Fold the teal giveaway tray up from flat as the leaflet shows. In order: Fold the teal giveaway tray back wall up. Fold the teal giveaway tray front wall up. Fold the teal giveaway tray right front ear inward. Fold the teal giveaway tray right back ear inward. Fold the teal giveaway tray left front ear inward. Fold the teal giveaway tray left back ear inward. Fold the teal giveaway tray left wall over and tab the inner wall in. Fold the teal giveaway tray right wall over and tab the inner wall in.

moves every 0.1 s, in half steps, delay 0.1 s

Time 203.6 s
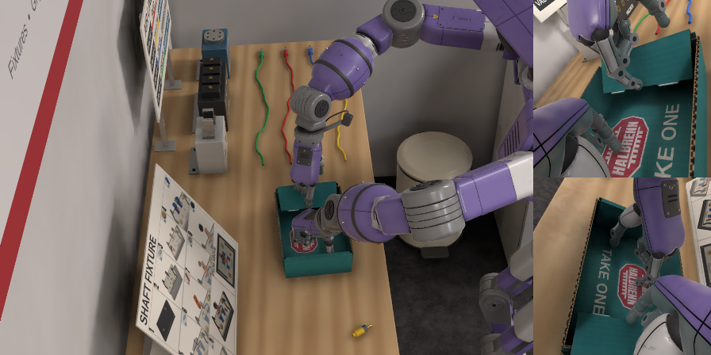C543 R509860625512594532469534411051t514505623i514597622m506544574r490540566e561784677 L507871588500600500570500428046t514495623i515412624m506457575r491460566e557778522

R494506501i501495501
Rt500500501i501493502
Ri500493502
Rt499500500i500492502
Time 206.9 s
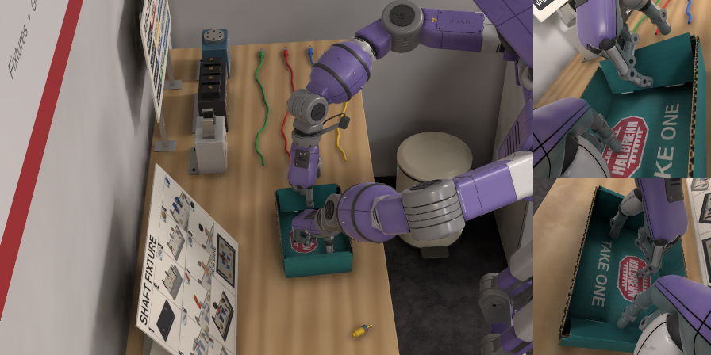C543 R507864627512594532469534411045t515504623i522585625m505543566r490539562e561788677 L507871588500600500570500428045t514494623i515411624m506457575r491460566e557778522

R491492518504500499500r500499494 Li500503500
R491494520r500500499 Lt501492500
R491496520504502499500r500500502
R491498522 Li500503501
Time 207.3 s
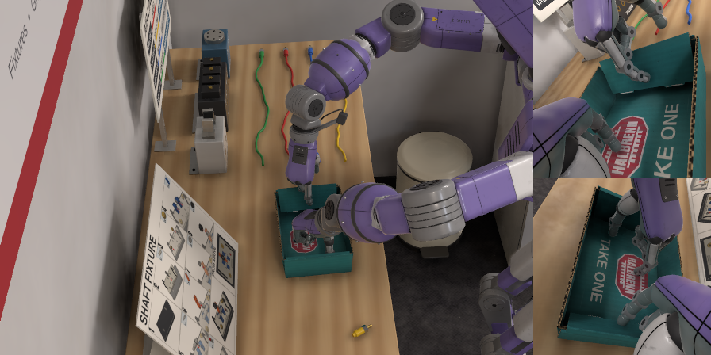C543 R507862628512594533470535411046t515504623i523589625m505543566r490537556e561787677 L507871588500600500570500428045t514494623i515411624m506457575r491460566e557778522

R493500521
R493502517
hold
hold
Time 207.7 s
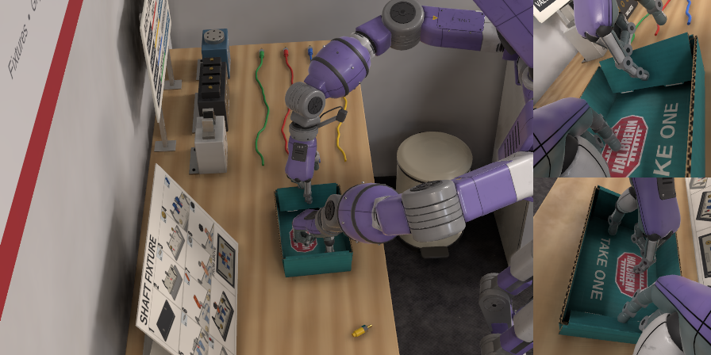C543 R506861630512594533469535412048t515504623i523592625m505543566r490538558e561787678 L507871589500600500569501428044t514492623i515410624m506457575r491460566e557778522

R492512513
R490520514504500499500 Li500505500
R492524513506500499500
R492528515m499500498e496506490 Lt501494501
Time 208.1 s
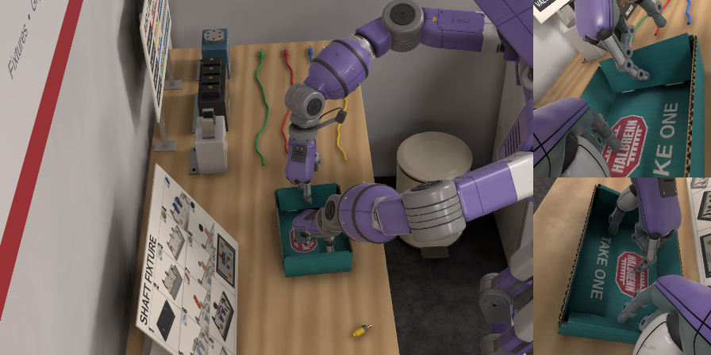C543 R506862630512594533470535411047t515505623i523590625m505543565r490538558e561787678 L507871588500600500569500428044t514492623i515409624m506457575r491460566e557778522

R493532517508502497500 L499534492i500506500
R493536519512502496500 Lt501495501
R493536521515502494500 Li501507500
R494534523519504493500 Li501507501
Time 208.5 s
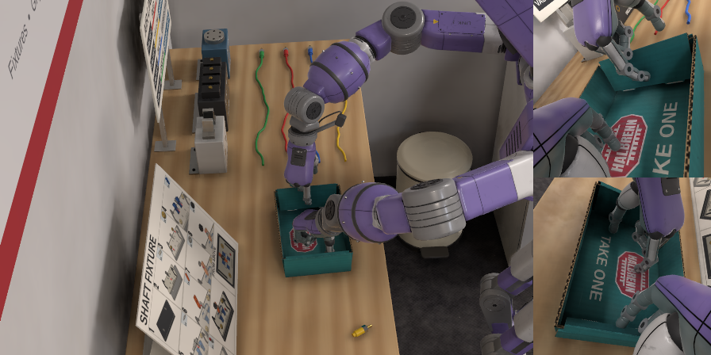C543 R506863629511593534470536412044t515504623i523584625m504542561r490538558e560788675 L507871588500600500570500428043t514491623i515409624m506457575r491460566e557778523

R494532523521504491500
R493530521523502490500r500500501 Lt500497501
R493528521521502491500r500501502
R494526523517504491500r500502504
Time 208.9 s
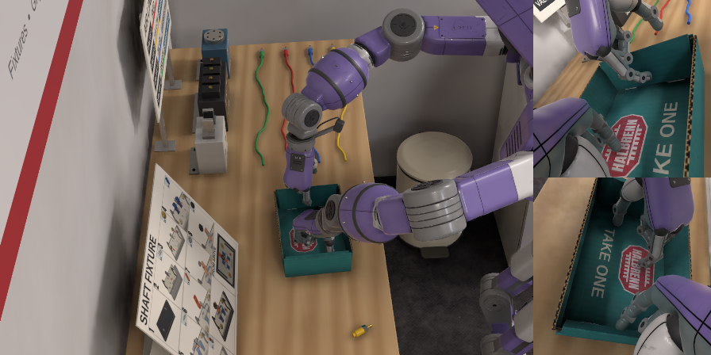C543 R505863628514589544471546416043t515504623i522581625m504543562r490537557e559788669 L507871588500600500570500428042t514491623i515411624m506457575r491460566e557778523

R496526523
Rr500502505
Lt500497501
R494528523507504491500r501503505
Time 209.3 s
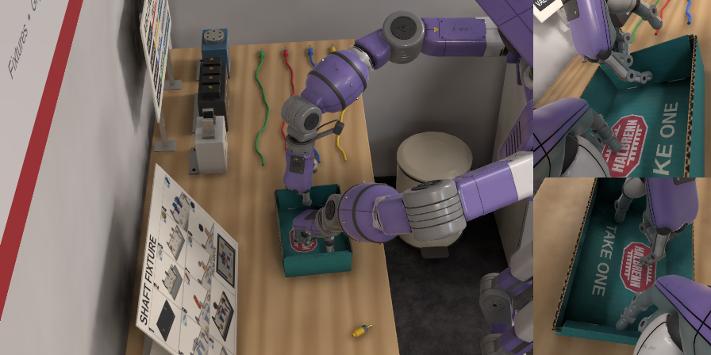C543 R505863628514587548471550418043t515504623i522581625m504543563r490537557e559788666 L507871588500600500570500428043t514491623i515411624m506457575r491460566e557778523

Lt500498501
hold
R494526523
R494518525
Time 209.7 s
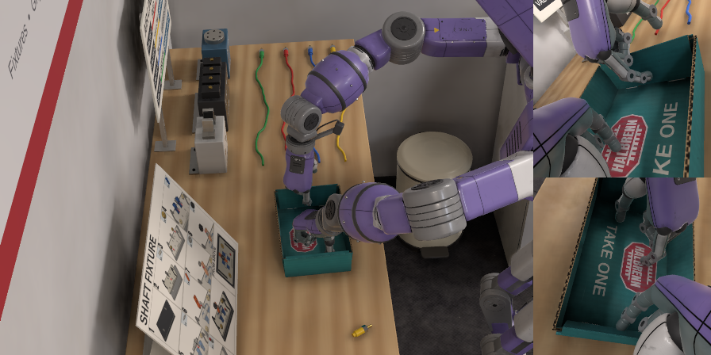C543 R505863628514586548472550418043t515504623i522582625m504543563r491537557e559788666 L507871588500600500570500428042t514491623i515411624m506457575r491460566e557778523

R494508525r499502505 Lt500499501
R494502525503504493500r499502505
R494498523501504496500r498501504 Li501504500
R493498521i499490500r499500501 Li500503500
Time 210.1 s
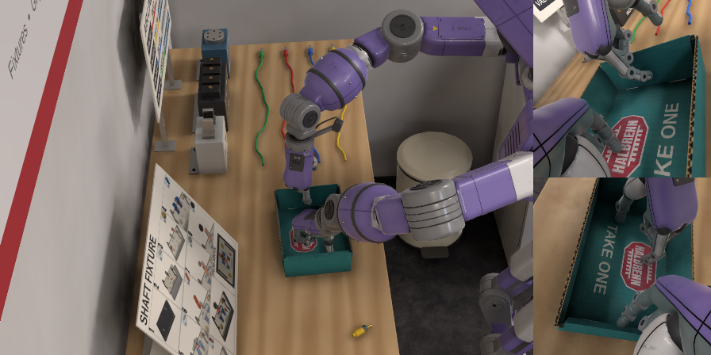C543 R506862629515586548472550418046t515504623i522586626m504544565r490539561e559787667 L507871589500600500570500428043t515492624i515413624m506457575r491460566e557778523

Rr500499498 Lt499498501
Rm500500499r501499496 Lt499500501i500502500
Ri498487499r501499497
R494506513i498486499 Li500501500
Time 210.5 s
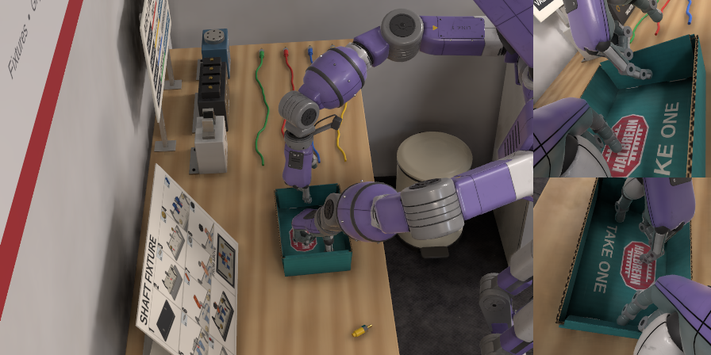C543 R506861630517586548472551419047t515504623i523588626m504543564r490538560e559787667 L507871589500600500570500428042t515491624i515412624m506457575r491460566e557778523

R494512513500502500500 Lt499501500
R494520513498502500500 Li499501500
R494526515 Lt498502500i499501500
R496530515i499490500
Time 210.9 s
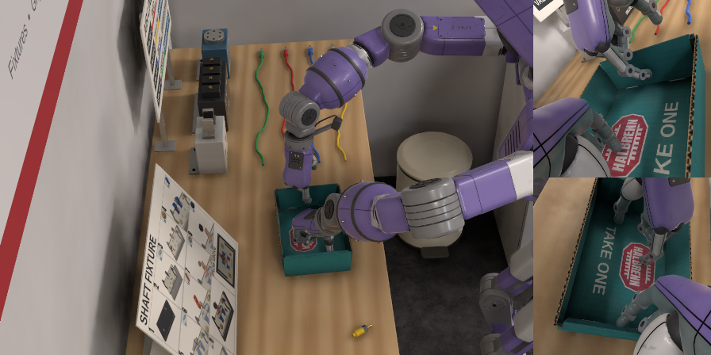C543 R505862630516587546472549417044t515504623i522585625m504543562r490538559e559787668 L507871589500600500570500428042t514491623i515412624m506457575r491460566e556778523

R497532517i499493500 Lt499503501i500501501
R497534519i499495500 Lt499504501
hold
Ri500496500r500501503 Lt499505500i500501500
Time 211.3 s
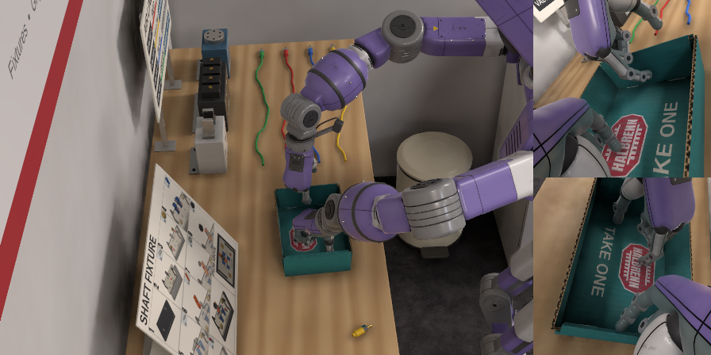C543 R505863629514588545471548417042t515504623i522580625m504543561r490537557e559788668 L507871589500600500570500428042t514490624i515411624m506457575r491460566e557778523

R497530521i501494500r499502504
Ri502493500r499502505 Lt499506500
Ri502492500 Li499500500
Ri501492499r500503505
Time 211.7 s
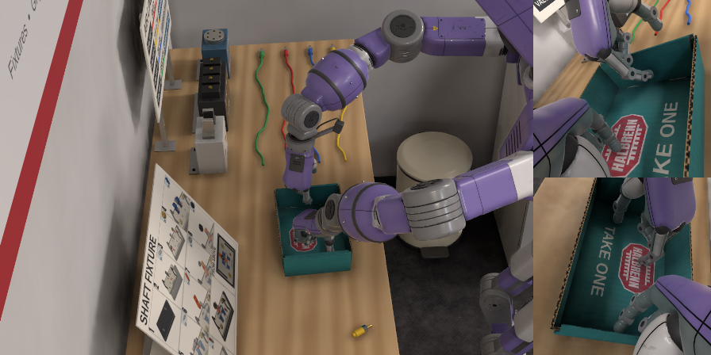C543 R505863629513588545471547417041t515504623i524577626m504543563r489537558e559788668 L507871589500600500570500428042t514491623i515412624m506457575r491460566e557778523

Ri501493499r501503505 Li500499500
Rr502503505
R497522521507504491500
R496512523511504490500r502503505e497502484 Lt499507501
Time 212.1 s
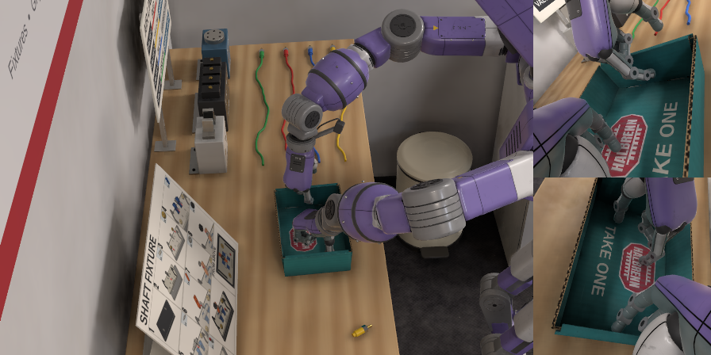C543 R505864629513588545471547417040t515504623i526576626m504544563r491538559e559788669 L507871589500600500570500428042t514491623i515411624m506457575r491460566e557778523

R496504525513504490500r501503504e497498482
R496496523511504490500r499502503e497498484
R496494523509504493500i498490499r497500500 Li500498500
R495496521i498487499r497498496 Lt498507500
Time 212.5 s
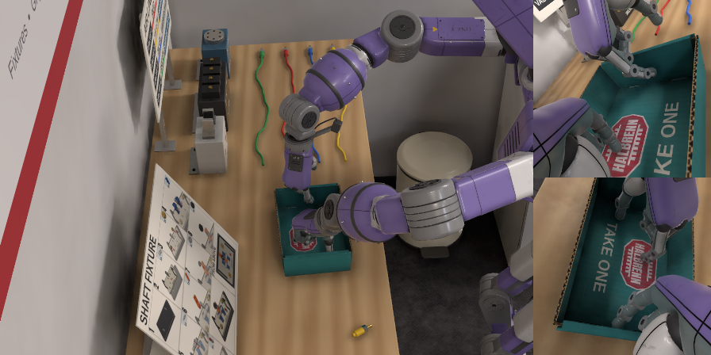C543 R505862630516586549472552419043t515504623i527581626m504544565r492540562e559787666 L507871589500600500570500428042t515492623i515412624m506457575r491460566e557778523

R495500517r499498496
Ri497484499m500500498 Lt497508500
Rr501499500
R494506513 Lt497508500i499498501
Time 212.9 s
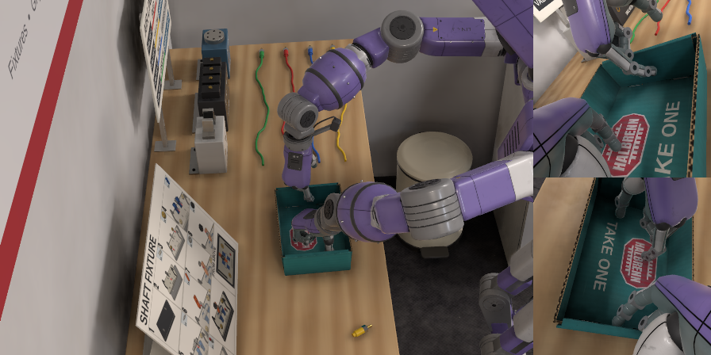C543 R505861631518584551472554420044t515504623i528583626m504544564r489538558e559786665 L507871589500600500570500428043t515492623i515411624m506457575r491460566e557778523

R494512513 Lt497509500
R496520513
R496524515500502498500m500500501 Li499498500
R497528517500502498500 Lt497510500
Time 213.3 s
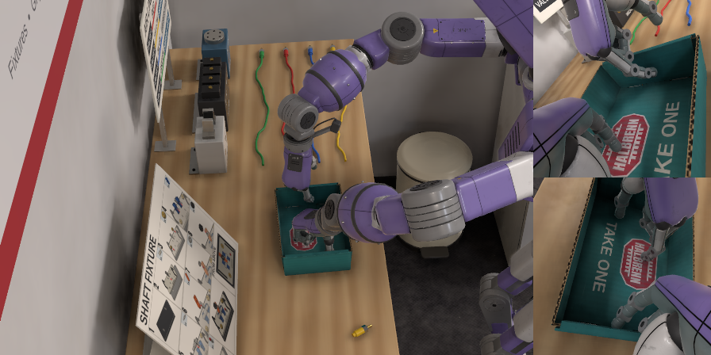C543 R505862630517585550472553420042t515504623i527580626m504544562r490537559e559787665 L507871589500600501570501428043t515491623i515411625m506457575r491460566e557778522

R497532519500500500500i498491499m500500502 Li499498499
R497532521 Lt497511499
R498530523504502497500r500501501
Rr500502502
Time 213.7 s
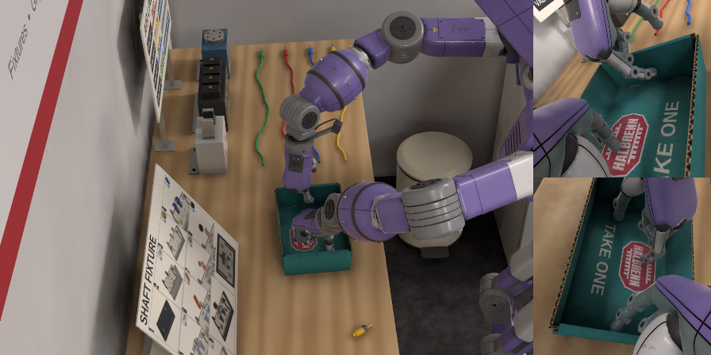C543 R505863629515587547471549418040t515504623i527576626m504543561r490537558e559788667 L507871589500600500570500428043t514491623i514410624m506457575r491460566e556778523

Rr500503503 Lt497511500
Rr500503504 Lt498512500
R498530523505502493500
R500534524503502495500r499502505 Lt498512500i501500500
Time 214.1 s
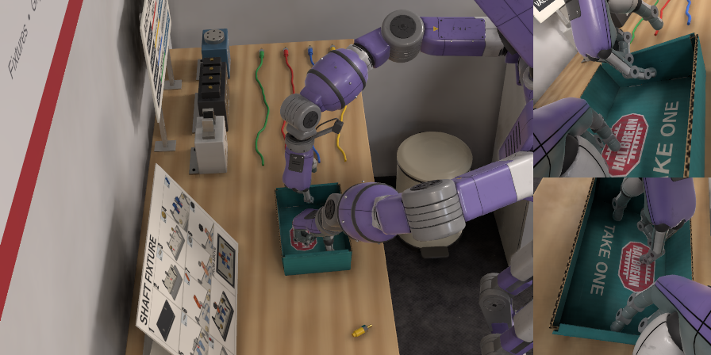C543 R505863629515587546470549418040t515504623i527576626m504544562r490538558e559788667 L507871589500600500570500428043t514491623i514410624m506457575r491460566e557779523

R502536524501504496500r499501506
R502538524501504494500
R502540524501502494500r499501506
Rr500502505
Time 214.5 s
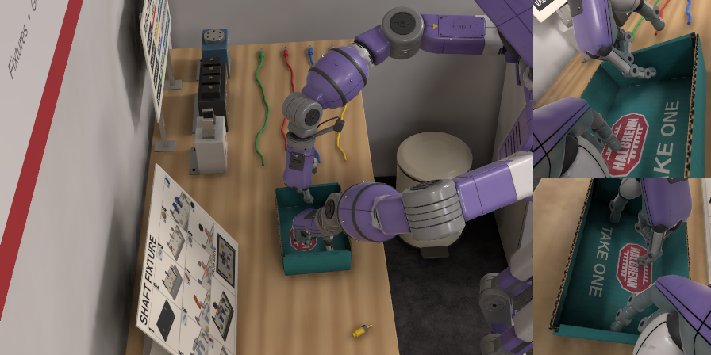C543 R505864629514590542469545416040t515504623i527575626m504544562r490537559e559788670 L507871589500600500570500428043t514492623i515410624m506457575r491460566e556779523

Rr500502504 Li500501501
Rr500503502
Rr500504501 Li501501501
Rr500505501
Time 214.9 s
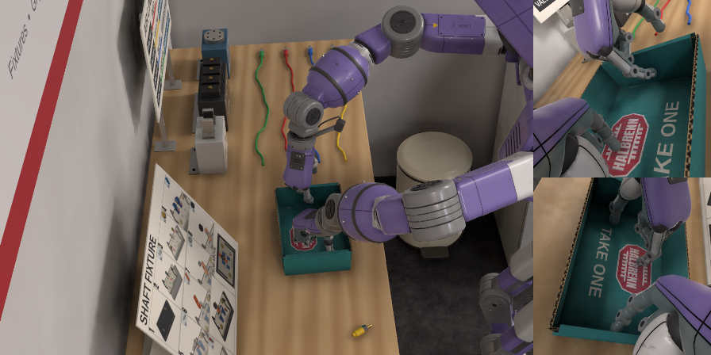C543 R505864629513590541468543416040t515504623i527574626m504544562r490538559e560788671 L507871589499600500570501428043t514492623i515410624m506457575r491460566e557779523

R501538522r500504501 Lt497513499i501501500
R501540520r500502503
R501540518r500499504
R503540516r500498505 Lt497512499
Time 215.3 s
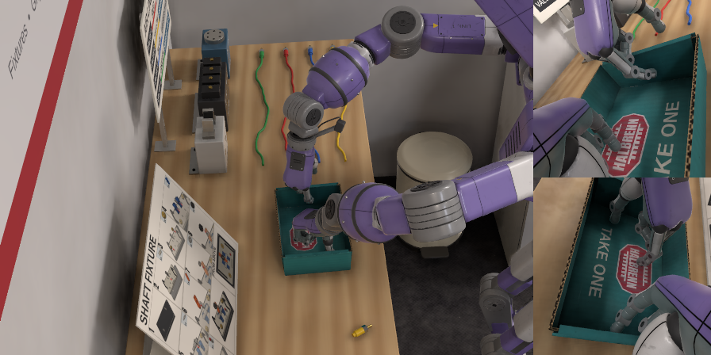C543 R505864629513590542468543416039t515504623i526574626m504544561r490540557e560788671 L507871589499600500570501428044t514492622i515411624m506457575r491460566e557779522

Rr500499506
R502538514r499499507 Lt498511499
Rr499501507
Rr498503505 Lt498510500
Rr498506502 Lt498509500
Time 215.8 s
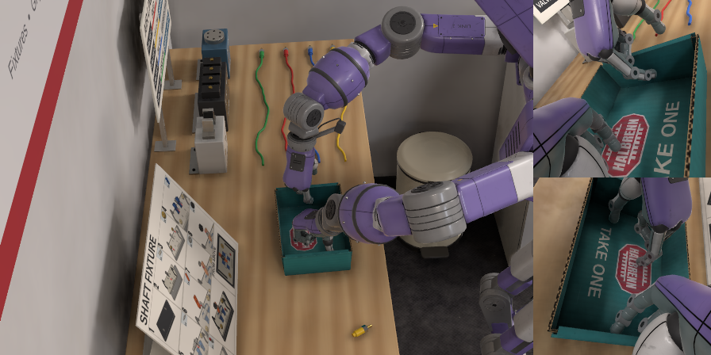C543 R505864629513590542468543416039t515504623i526573626m504544561r490535560e560788671 L507871589499600501570501428044t514493622i515411624m506457575r491460566e557779522

Lt499508500
Rr499506502
R504540514r500505503 Lt499507500i501501501
R504540512r501503504
R504542510r502500507 Lt499506500i501502501
hold
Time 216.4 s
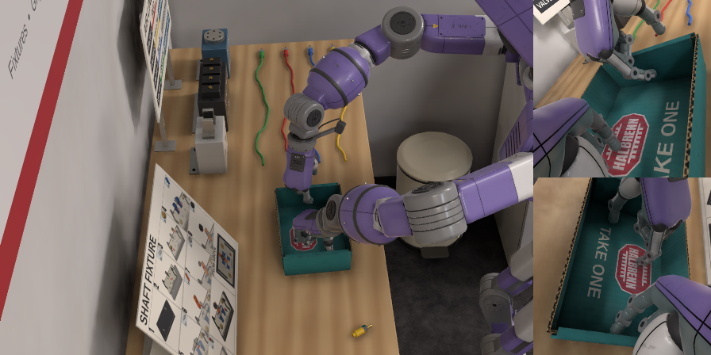C543 R505865629512590542467543416038t515504623i526572626m504544562r490540556e560788671 L507871589499600501570502428044t514492621i515410624m506457575r491460566e557780522

Rr501499507 Lt500506499
Rr499499508 Lt500505499
Rr498500507
Rr496502505 Li501503500
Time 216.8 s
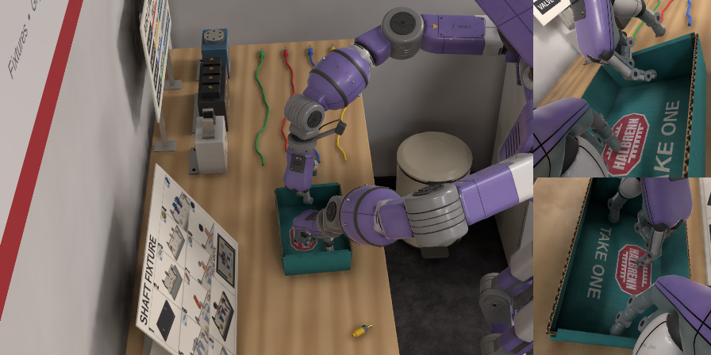C543 R505865628512590542467543416038t515504623i526571626m504544563r492534558e559788671 L507872589498600502569503428044t515492620i515410624m506457575r491460566e557780521

Rr496505503
R506526513r497505503
R506512513r499505503 Li500504500
R506500513503500491500r501506503
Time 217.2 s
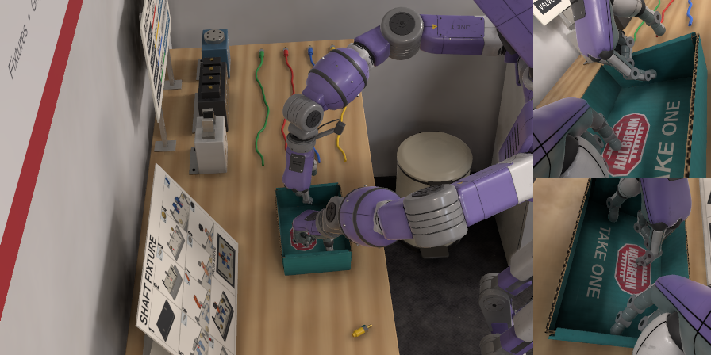C543 R505865629513590542468544416039t515504623i526572626m504544564r488537557e559788671 L507872589498600502569503428045t516494620i516410624m506457575r491460566e557780521

R506492509497498494500i499496499r502505503 Li499503501
R503488506493500497500i499494499m500499499r503503503e502488512 Lt499503501
R498486502494500499500i499494499r502498501
R496490501496500501500r501496499
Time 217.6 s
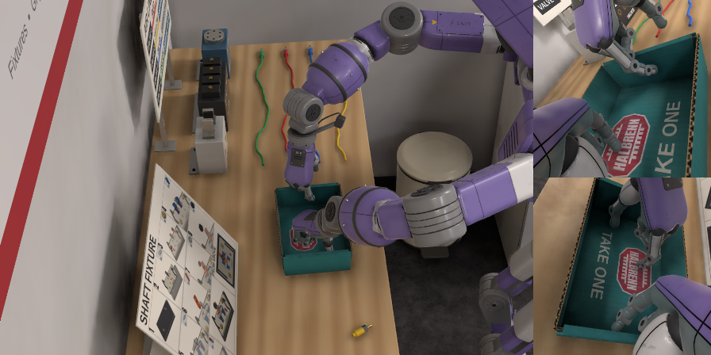C543 R506862630515591540469542415040t515504623i526576626m504544563r490542560e560786673 L507872589498600502569503428046t515494620i516411624m506457575r491460566e557780521

Rr499496498 Li499502501
hold
hold
L496502499500500500500t500502501
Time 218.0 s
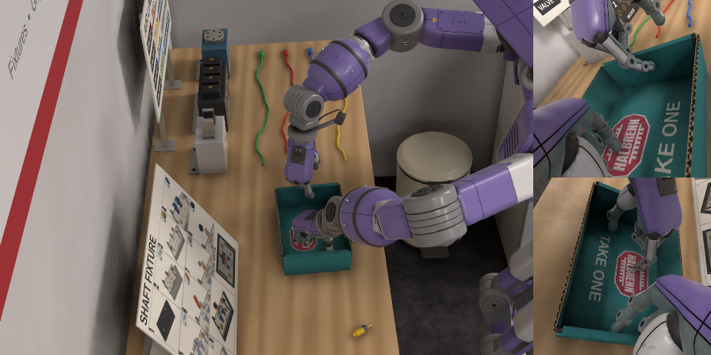C543 R506861629514591538469541414040t515504623i526575626m504543563r490538559e560785674 L507872589498600502569503428045t515494620i515411624m506457575r491460566e558780521

hold
Lt500501501
Ri500498500 L502504502t500500502i500498499
hold
